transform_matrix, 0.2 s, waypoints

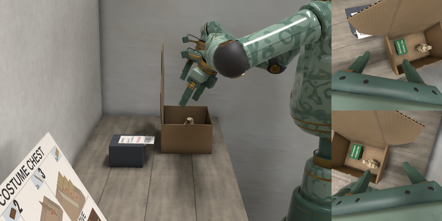R 551 -219 986, 34 33 -88, 69 -72 0, 85. L 469 106 982, 46 -11 -88, -22 -97 1, 85. Base. Camera 117 1568 1345, 27 -93 -26, -96 -29 0
right matrix: 0.637 0.690 0.343 0.551 0.606 -0.724 0.330 -0.219 0.476 -0.002 -0.879 0.986; gripper: 0.085
left matrix: 0.860 -0.223 0.459 0.469 -0.192 -0.975 -0.114 0.106 0.472 0.009 -0.881 0.982; gripper: 0.085
base: 0.000 0.000 0.000

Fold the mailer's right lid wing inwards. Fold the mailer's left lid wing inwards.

right matrix: 0.638 0.684 0.354 0.572 0.600 -0.730 0.328 -0.221 0.482 0.003 -0.876 0.993
left matrix: 0.859 -0.223 0.462 0.483 -0.193 -0.975 -0.113 0.118 0.475 0.008 -0.880 1.003
